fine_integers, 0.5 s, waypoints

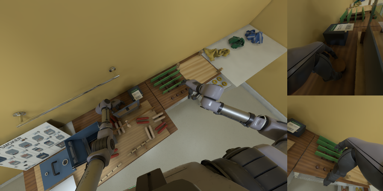R 384 -403 290, 0 0 -100, 100 0 0, 96, tips 15 -12 123, 26 105 124, 5 106 125, -16 106 122, -40 102 103. L 505 101 27, -27 -26 -93, -76 65 3, 28, tips 14 -16 124, 23 -75 125, 5 -44 68, -11 -40 61, -27 -38 56. Base. Camera 213 -19 935, 34 -12 -93, -33 -94 0
38361,-40350,29030,-22214,-22213,0,9600,1501,-1205,12306,2592,10543,12443,500,10634,12532,-1610,10619,12174,-3972,10203,10318,50507,10051,2665,11668,-25183,1832,2792,1390,-1625,12435,2299,-7481,12536,500,-4353,6845,-1141,-4007,6081,-2712,-3764,5570,0,0,0

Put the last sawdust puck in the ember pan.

38349,-40348,29030,-22213,-22213,0,9600,1499,-1201,12307,2591,10539,12445,500,10631,12533,-1610,10615,12175,-3972,10200,10320,50511,10046,7990,11667,-25180,1834,1277,1554,-2796,12305,2204,-6325,12336,500,-4355,6451,-1144,-4109,5686,-2714,-3865,5300,1,1,0
